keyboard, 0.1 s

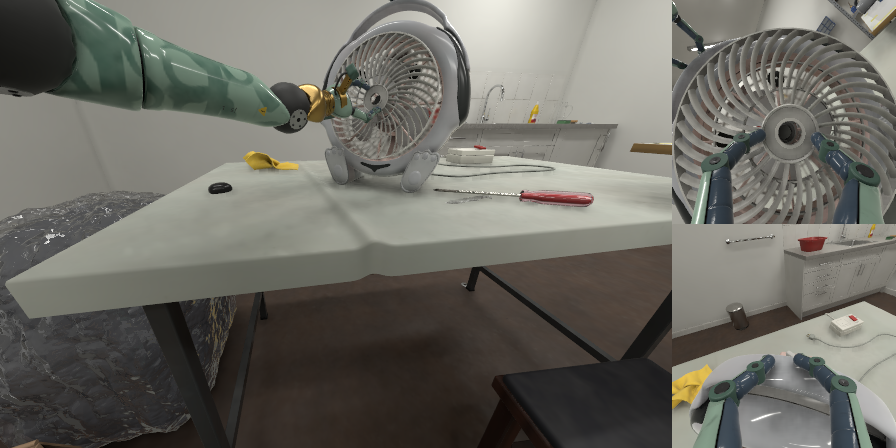R 127 -235 583, 19 41 89, 98 1 -21, 14, tips 0 -12 97, 0 12 97. L 63 -52 473, 78 -16 60, 44 82 -36, 35, tips 0 27 96, 0 -19 97. Head -10 23. Camera 878, 0 40 92, 100 0 0

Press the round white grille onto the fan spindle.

L> w2 x15
